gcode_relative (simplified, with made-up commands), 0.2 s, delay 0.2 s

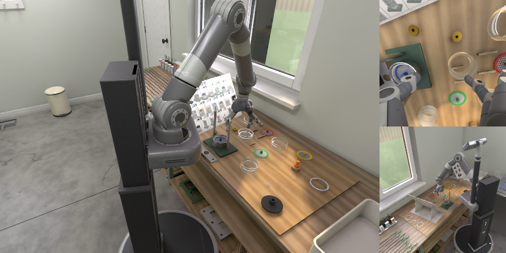R 448 287 109, -2 0 -100, 99 15 -2, 103, tips 0 -64 176, 30 125 157, 0 62 178, -30 122 159. Base. Camera 26 -730 780, 12 84 -53, 99 -14 0

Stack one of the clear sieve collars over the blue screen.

G91 G1 X15.1 Y5.7 Z-6.6 A0.0 B0.0 C-0.6 S103.9
